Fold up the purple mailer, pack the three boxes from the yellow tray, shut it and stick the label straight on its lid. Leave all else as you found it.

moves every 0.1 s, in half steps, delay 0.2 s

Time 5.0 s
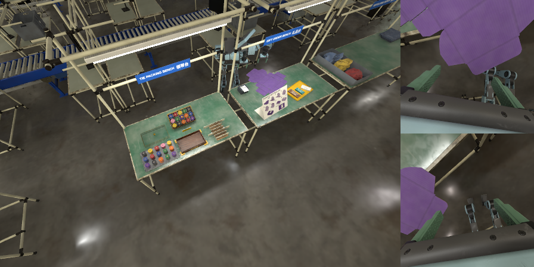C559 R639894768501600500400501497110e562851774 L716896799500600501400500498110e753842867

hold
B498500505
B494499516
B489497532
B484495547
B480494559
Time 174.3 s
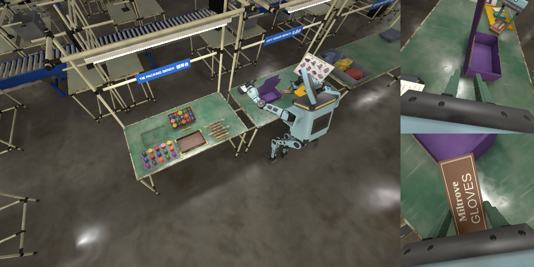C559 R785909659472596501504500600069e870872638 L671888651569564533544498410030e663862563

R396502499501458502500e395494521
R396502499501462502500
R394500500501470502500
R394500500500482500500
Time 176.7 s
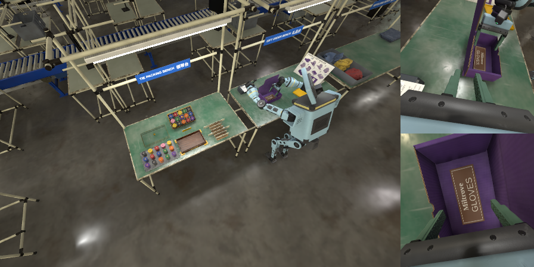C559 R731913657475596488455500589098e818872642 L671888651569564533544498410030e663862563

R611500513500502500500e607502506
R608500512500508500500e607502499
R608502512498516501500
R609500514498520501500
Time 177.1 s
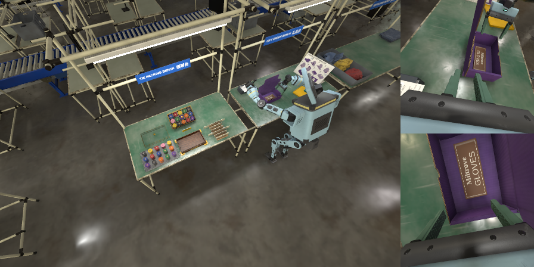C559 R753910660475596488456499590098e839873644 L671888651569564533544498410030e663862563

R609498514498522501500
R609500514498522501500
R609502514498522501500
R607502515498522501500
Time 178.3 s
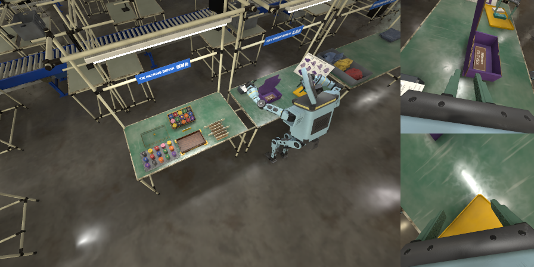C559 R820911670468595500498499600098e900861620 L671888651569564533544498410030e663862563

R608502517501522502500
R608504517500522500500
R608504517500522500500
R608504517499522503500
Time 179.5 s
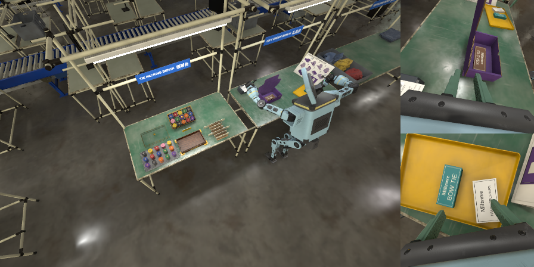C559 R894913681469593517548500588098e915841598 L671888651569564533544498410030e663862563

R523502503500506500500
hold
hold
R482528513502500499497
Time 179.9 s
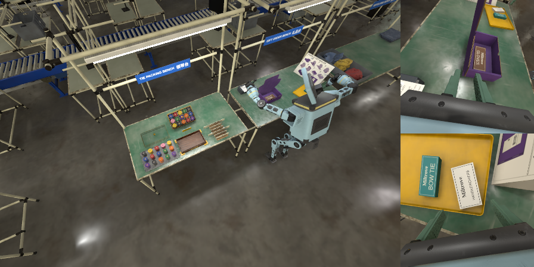C559 R908914683470593520557500582098e915842599 L671888651569564533544498410030e663862563

R464556525
R459572528500498500497
R465568524
R478554515500500500497
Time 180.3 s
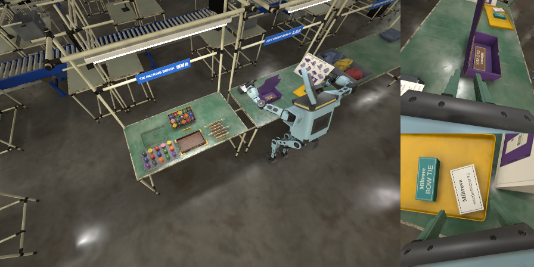C559 R904919686470593521557500582095e914845601 L671888651569564533544498410030e663862563

R493536504
R503516501
R500506500
hold
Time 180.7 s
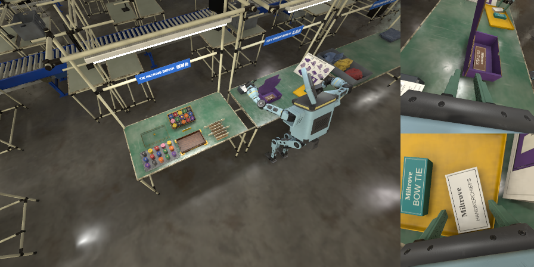C559 R899931689470593520556500583089e911851606 L671888651569564533544498410030e663862563

hold
R500500500500500500497
hold
hold
hold
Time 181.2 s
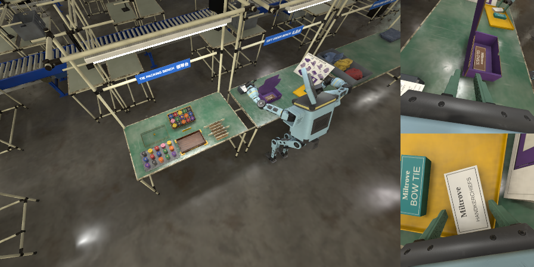C559 R899932689470593521556500583089e911852607 L671888651569564533544498410030e663862563

R500500500500500500497
hold
R500500500500500500497
hold
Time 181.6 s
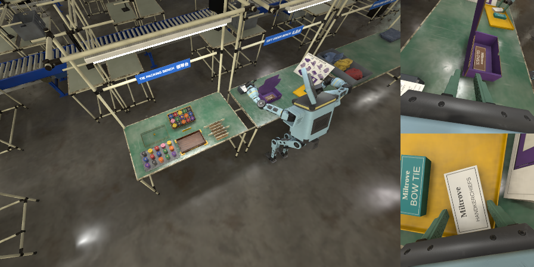C559 R899932689470593521556500583083e911852607 L671888651569564533544498410030e663862563

R500500500500500500497
hold
R500500500500500500497
hold
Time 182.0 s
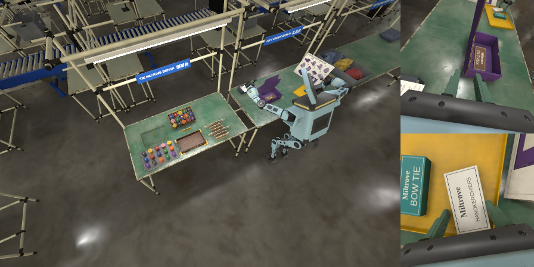C559 R899932689470593521556500583077e911852607 L671888651569564533544498410030e663862563

R500500500500500500497
hold
R500500500500500500497
hold
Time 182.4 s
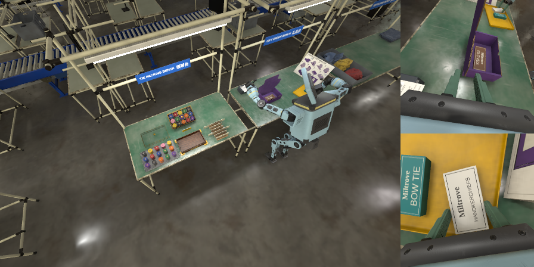C559 R899932689470593521556500583071e911852607 L671888651569564533544498410030e663862563

R500494500500500500497
R495460499500498500500
R482428496500496500500
R448438490500490500500
R414470482500482500500
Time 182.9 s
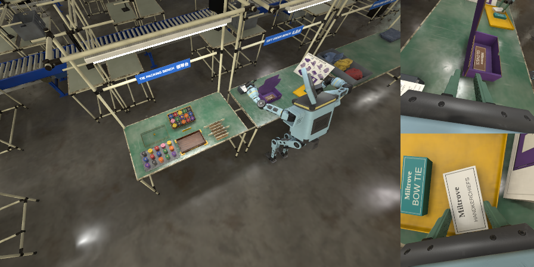C559 R899931689470593520556500583069e911850606 L671888651569564533544498410030e663862563

R397486480500478500500
R392486481500476500500
R394488480500476500500
R393488478500476500500
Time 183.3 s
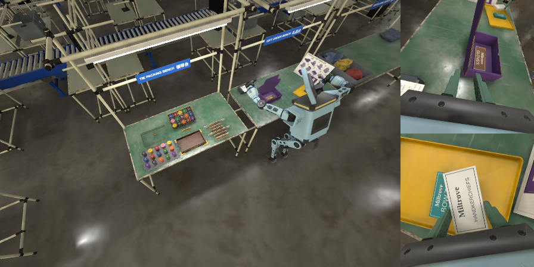C559 R886920687469593518548500588069e913847604 L671888651569564533544498410030e663862563

R396488479498478501500
R394488480499478503500
R394488480501478502500
R396488479500476500500
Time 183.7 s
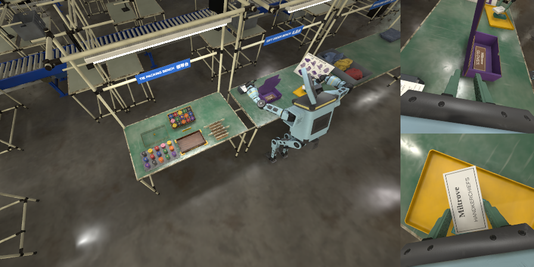C559 R860917682466593511530500595069e911850607 L671888651569564533544498410030e663862563

R394486480500476500500e468530541
R394486480500478500500
R395486481501478502500
R397490480498476501500
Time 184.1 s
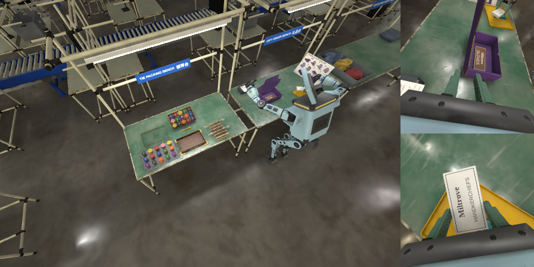C559 R838915677465593505514500599069e905856614 L671888651569564533544498410030e663862563

R397488480500476500500
R394486480500478500500
R396486479501478502500e434522549
R396488479501478502500e428518548
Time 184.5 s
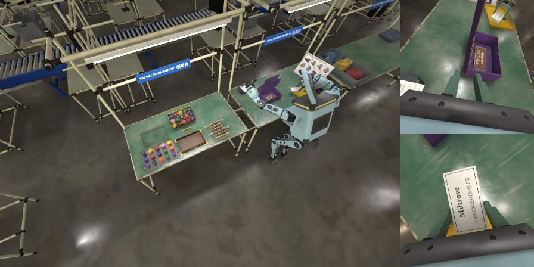C559 R818912673464593499498500600069e895864625 L671888651569564533544498410030e663862563

R397488480500478500500e420518545
R395488481500478500500e412516543
R395494481500476500500e410514540
R395498481498476501500
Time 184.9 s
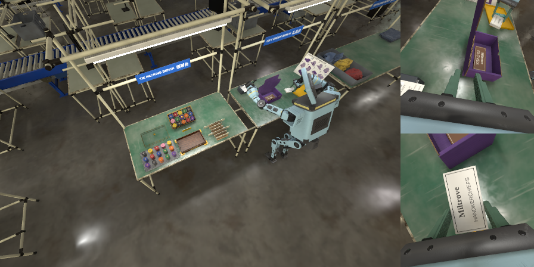C559 R793909668465593493480500598069e879869635 L671888651569564533544498410030e663862563

R396498483500478500500
R394498484501480502500
R394502484501484502500
R394502484501488502500
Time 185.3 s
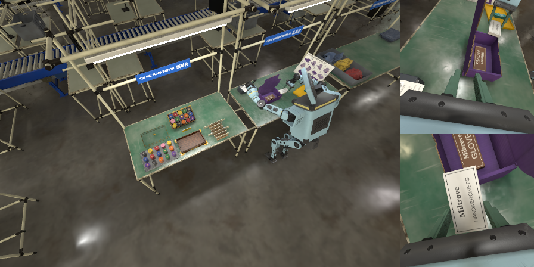C559 R770908664467593487463500593069e858871642 L671888651569564533544498410030e662862563

R395502486
R395504486e403490500
R408518488
R426538487
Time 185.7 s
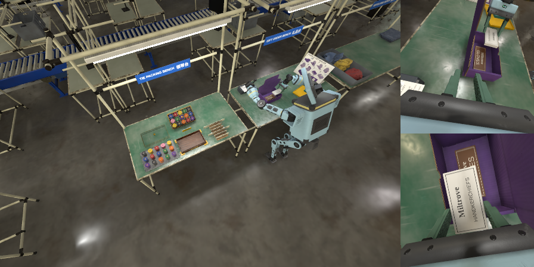C559 R747909661468593484455500589069e837872644 L671888651569564533544498410030e662862563

R451570487
R471588489
R487576494
R496546498
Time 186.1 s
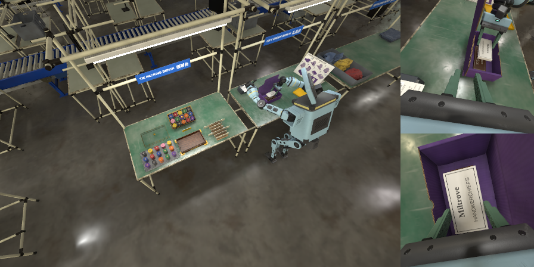C559 R731917658468593484455500589069e821874642 L671888651569564533544498410030e662862563

R500522500
hold
hold
hold
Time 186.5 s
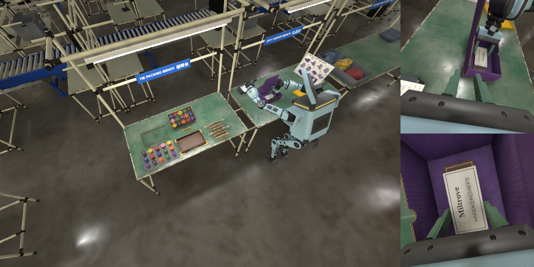C559 R729928657468593484455499589069e820879640 L671888651569564533544498410030e662862563

R500500500499500498516
R500492500
R500452500500500500500
R505412501
R523408501e525458520
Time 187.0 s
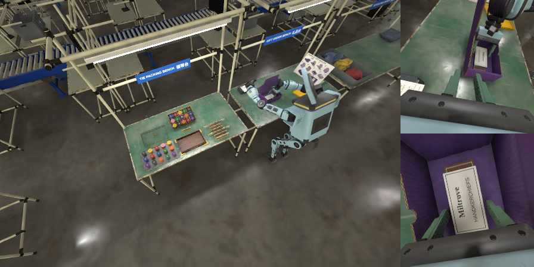C559 R729928657468593484455500589081e819879640 L671888651569564533544498410030e662862563

R547434498e548470519
R576466500e577490514
R599488501500502500500
R611502501498508501500
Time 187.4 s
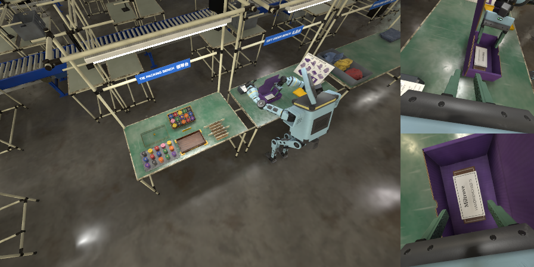C559 R732913657468593484455500589085e825872643 L671888651569564533544498410030e662862563

R613502500498516501500
R609500502498526501500
R609502502498532501500
R611502501498534501500
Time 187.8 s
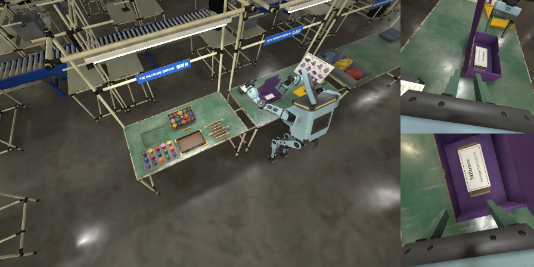C559 R756910657466593486461499592085e848873643 L671888651569564533544498410030e663862563

R609502502498536501500e616482462
R610502504499536503500e614472454
R609502505499534503500
R611502506498534501500
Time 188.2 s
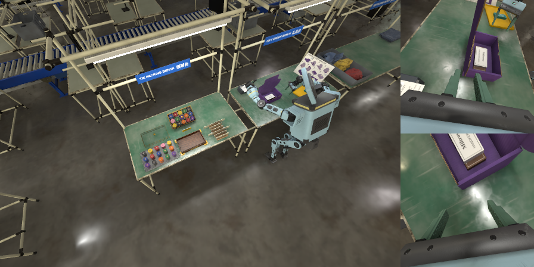C559 R780910658463593495485500599085e873872637 L671888651569564533544498410030e663862563

R611504506498534501500
R610504507501536502500
R610504507501536502500
R611504506501534502500
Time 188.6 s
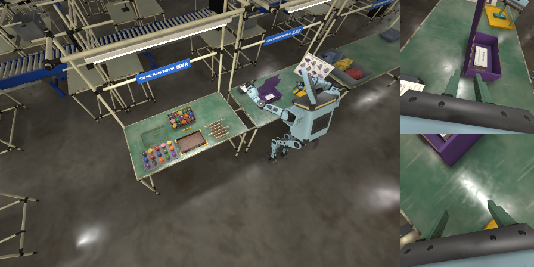C559 R804911659461592504511500599085e895864624 L671888651569564533544498410030e663862563

R611504506501534502500
R611506506501534502500
R612506507501536502500
R612504507501536502500e527438430
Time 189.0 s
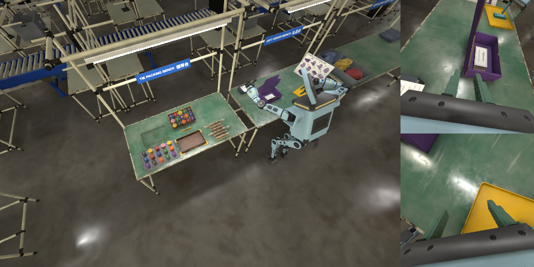C559 R828911661462591516537499593085e911850607 L671888651569564533544498410030e663862563

R612504507500536500500e519448436
R612504507501534502500
R612506507499534503500
R612502507501536502500
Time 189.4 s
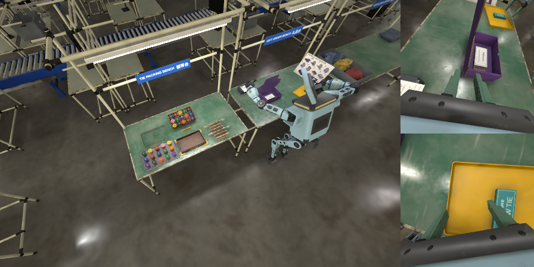C559 R849912662465590525557499582085e917836592 L671888651569564533544498410030e663862563

R604504505500532500500
R566502504500520500500
hold
R503500501
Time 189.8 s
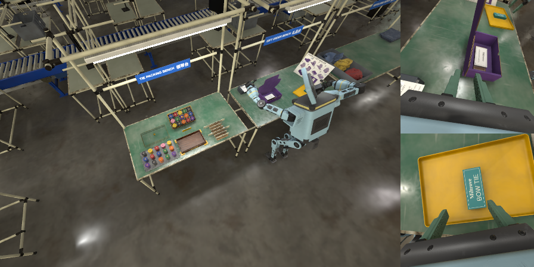C559 R876913664473590534578500562085e918827582 L671888651569564533544498410030e663862563

hold
hold
R487528521500502500497
R474556543500504500497
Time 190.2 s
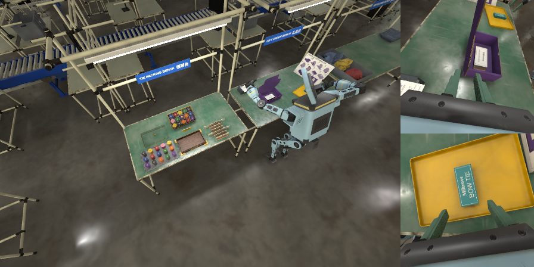C559 R879913664473590535580500560085e918827581 L671888651569564533544498410030e663862563

R469572550
R476568543
R486554524
R495536507
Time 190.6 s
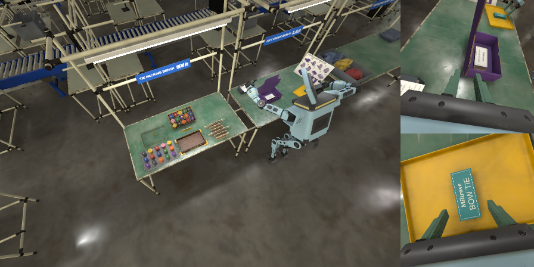C559 R874925672474590535581501559085e917834591 L671888652569564532544498410030e663862563

R499518498
hold
hold
hold
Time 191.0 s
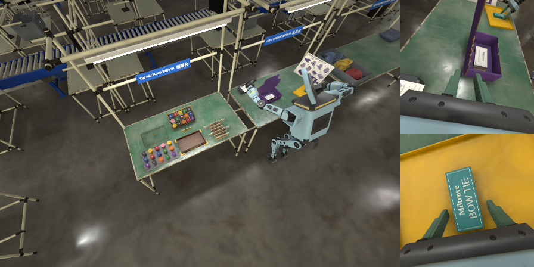C559 R873932674474590535581500559082e916840597 L671888651569564533544498410030e663862563

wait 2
R501500502500500500497
hold
R500500500500500500497
hold
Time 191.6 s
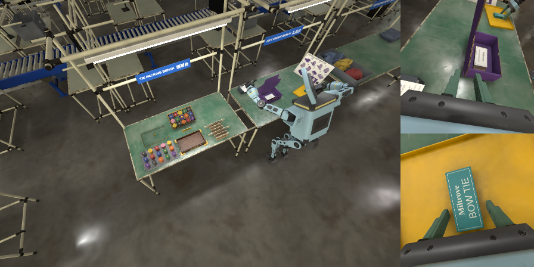C559 R873931674474590535581500559079e916840596 L671888651569564533544498410030e663862563

R500500500500500500497
R500500500
R500500500500500500497
hold
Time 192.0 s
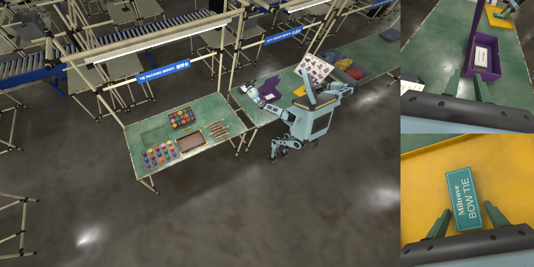C559 R873931674474590535581500559073e916840596 L671888651569564533544498410030e663862563

R500500500500500500497
hold
R500500500500500500497
hold
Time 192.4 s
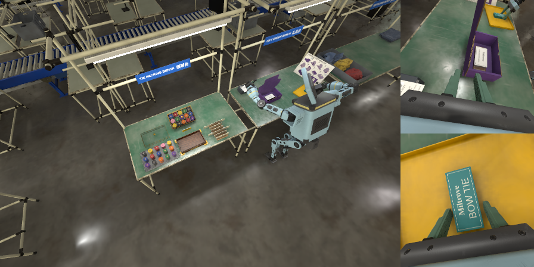C559 R873931674474590535581500559067e916840597 L671888651569564533544498410030e663862563

R500500500500500500497
hold
R500500500500500500497
hold
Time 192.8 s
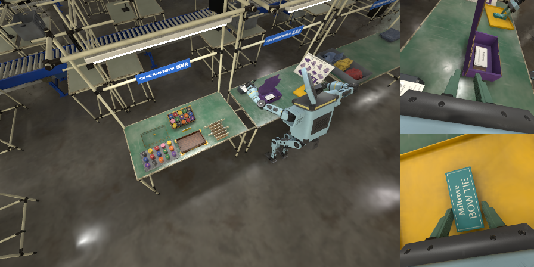C559 R873931674474590535581500559061e916840597 L671888651569564533544498410030e663862563

R500500500500500500497
hold
R500500500500500500497
hold
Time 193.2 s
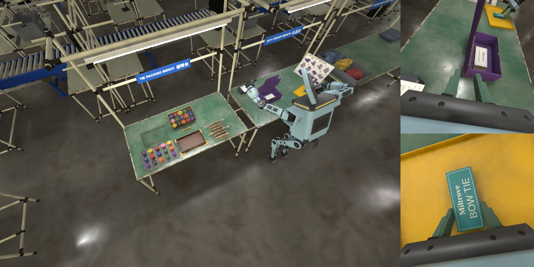C559 R873931674474590535581500559054e916840597 L671888651569564533544498410030e663862563

R496478500
R490440499500498500500
R465430495500488500500
R425452490500474500500 L499500498
R399476488500466500500
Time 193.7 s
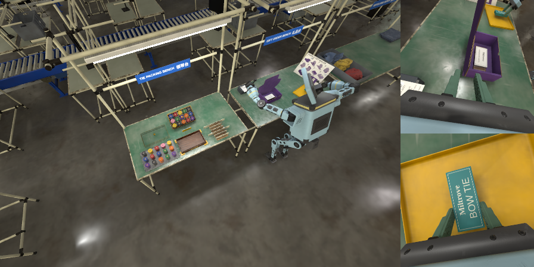C559 R871923674474590535580500560054e916838595 L671888651569564533544498410030e663862563

R390484489500464500500
R389484487500462500500
R391482486501462502500
R391482486501464502500
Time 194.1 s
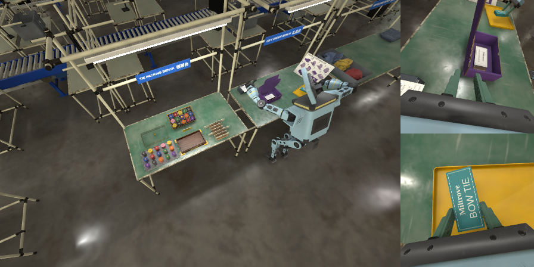C559 R850918671466590527563500577054e915841599 L671888651569564533544498410030e662862563

R393484485500464500500
R391484486500462500500
R392484488501462502500e449550564
R394484487501464502500
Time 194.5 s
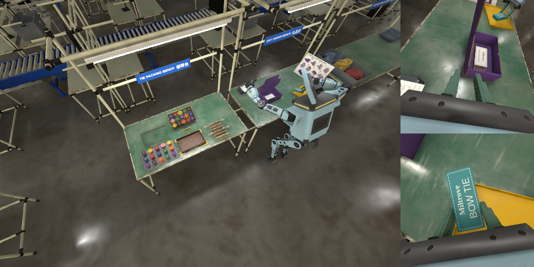C559 R826914668460590517539500592054e909852609 L671888651569564533544498410030e662862563

R394482487500464500500
R393484485500464500500
R391482486500464500500
R394486487500464500500
